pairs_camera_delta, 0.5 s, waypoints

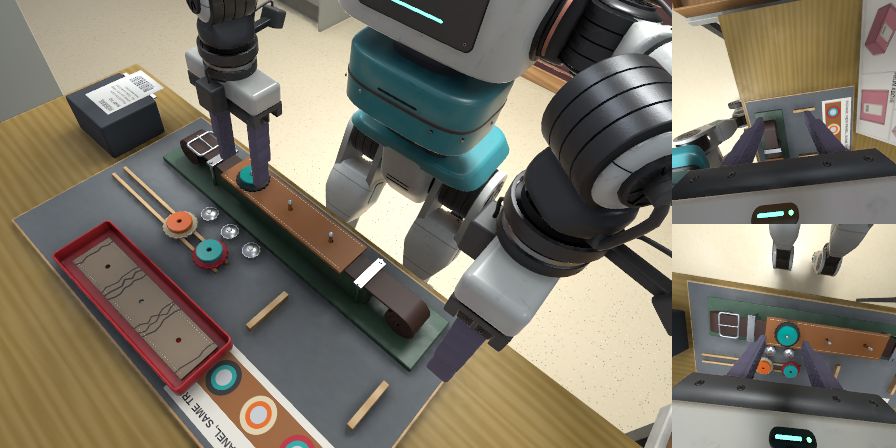R -140 -92 670, -7 60 80, 74 57 -36, 65. L 127 109 432, -8 60 80, -67 56 -49, 74. Base. Camera 602, 7 -60 -79

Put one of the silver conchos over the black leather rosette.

R: position x=-64 y=+47 z=+20 rotation rx=+0.0 ry=+0.0 rz=+0.0 grip=-25 | L: position x=+0 y=+0 z=+0 | base forward=+0 left=+0 turn_left=+0.0
